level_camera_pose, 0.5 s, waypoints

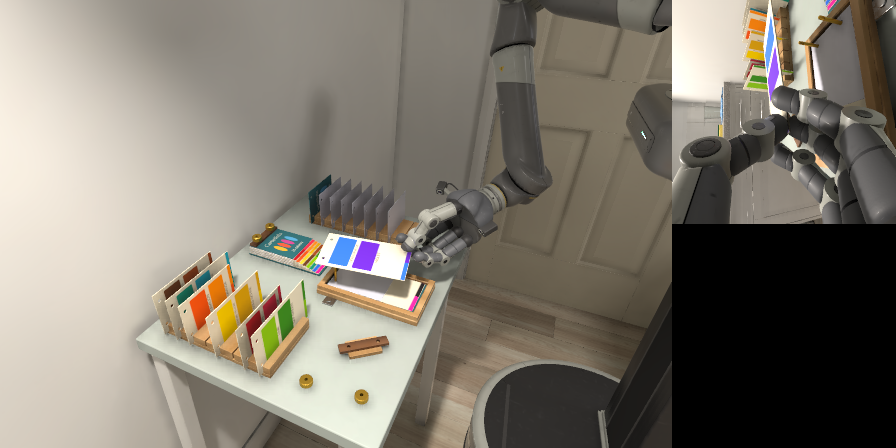R 147 489 698, -86 33 -39, 25 93 26, 0, tips 0 -7 174, 30 -2 173, 0 11 179, -30 -3 173. Base. Camera 599, 0 53 85, 100 1 0
R537622425414533461525593526000t500500500i500500500m500500500r500500500 B500500500

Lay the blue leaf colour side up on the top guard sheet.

R547627422412534468535594502000t500514493m500480491
